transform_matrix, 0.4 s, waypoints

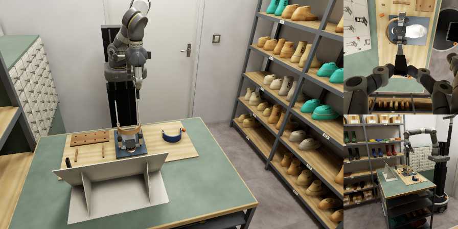R 639 48 409, -2 -1 -100, -100 1 2, 20, tips 0 -23 176, 30 95 176, 0 21 178, -30 94 176. Base. Camera 1594 -71 858, -80 25 -55, 27 96 4
matrix: -0.013 -1.000 -0.017 0.639 -1.000 0.013 -0.008 0.048 0.009 0.017 -1.000 0.409; gripper: 0.020; thumb: 0.000 -0.023 0.176; index: 0.030 0.095 0.176; middle: 0.000 0.021 0.178; ring: -0.030 0.094 0.176
base: 0.000 0.000 0.000

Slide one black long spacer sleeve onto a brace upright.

matrix: -0.015 -1.000 -0.021 0.638 -1.000 0.015 -0.011 0.047 0.011 0.021 -1.000 0.333; gripper: 0.005; thumb: 0.000 -0.013 0.173; middle: 0.000 0.005 0.173
